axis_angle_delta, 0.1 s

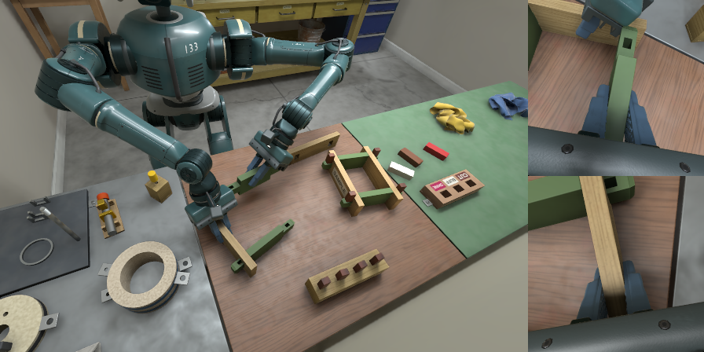R 594 72 30, 38 20 -90, 44 -90 -2, 17. L 479 165 96, 28 -61 -74, -91 -41 -1, 17. Base. Camera 883 55 634, -59 22 -78, 25 97 8

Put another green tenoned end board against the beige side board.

right position: -1.0 1.5 0.0; rotation: -0.36 0.23 -0.90 1.8; gripper: 0.0
left position: 0.4 -0.8 -1.0; rotation: 0.82 0.56 0.09 2.1; gripper: 0.0
base: 0.0 0.0 0.0
